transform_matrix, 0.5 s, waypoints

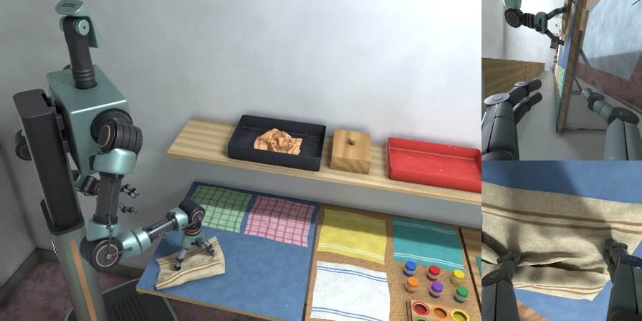R 248 -295 795, 0 0 -100, 99 15 0, 126, tips 0 -74 145, 12 73 146, -12 73 146. L 167 104 812, 57 -82 -8, -14 0 -99, 61, tips 0 40 146, 12 -39 147, -12 -39 147. Base. Camera -193 -1288 1975, 44 70 -56, 85 -52 2
right matrix: -0.153 0.988 0.002 0.248 0.988 0.153 0.003 -0.295 0.003 0.003 -1.000 0.795; gripper: 0.126; thumb: 0.000 -0.074 0.145; index: 0.012 0.073 0.146; middle: -0.012 0.073 0.146
left matrix: -0.808 -0.139 0.573 0.167 -0.578 0.001 -0.816 0.104 0.113 -0.990 -0.081 0.812; gripper: 0.061; thumb: 0.000 0.040 0.146; index: 0.012 -0.039 0.147; middle: -0.012 -0.039 0.147
base: 0.000 0.000 0.000

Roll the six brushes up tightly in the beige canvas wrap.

right matrix: -0.438 0.899 0.003 0.240 0.899 0.438 0.004 -0.289 0.002 0.005 -1.000 0.794; index: 0.012 0.072 0.147; middle: -0.012 0.072 0.146
left matrix: -0.808 -0.140 0.573 0.167 -0.578 0.001 -0.816 0.104 0.113 -0.990 -0.082 0.812; gripper: 0.062; thumb: 0.000 0.039 0.146; index: 0.012 -0.038 0.147; middle: -0.012 -0.038 0.147
base: 0.000 0.000 0.001
